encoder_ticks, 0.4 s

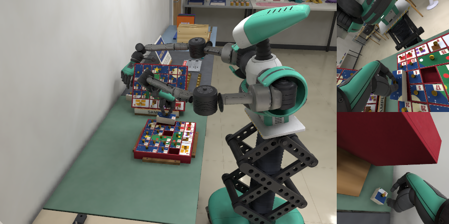R joints 102 49 -103 35 136 -66 -84, 655 -458 88, 13 -9 -99, 56 83 0, 10, tips 15 29 124, 15 64 126, 6 44 74, -9 41 66, -21 39 59. L joints 95 1 -85 55 119 -99 -115, 476 -84 96, 5 -14 -99, 98 20 2, 0, tips 15 -36 125, 16 -59 126, 7 -44 68, -10 -41 60, -22 -41 54. Torso joints 200. Base. Camera 600 1300 826, -8 -88 -46, -100 10 0
3206,2606,872,2444,3591,1293,1097,10,15,29,124,15,64,126,6,44,74,-9,41,66,-21,39,59,3132,2058,1083,2671,3399,922,745,0,15,-36,125,16,-59,126,7,-44,68,-10,-41,60,-22,-41,54,200,0,0,2048

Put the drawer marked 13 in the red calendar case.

3197,2613,875,2462,3589,1307,1099,10,15,29,124,15,64,126,6,44,74,-9,41,66,-21,39,59,3120,2078,1085,2693,3397,927,744,0,16,-42,123,17,-52,124,7,-44,68,-10,-41,60,-21,-41,54,200,0,0,2048
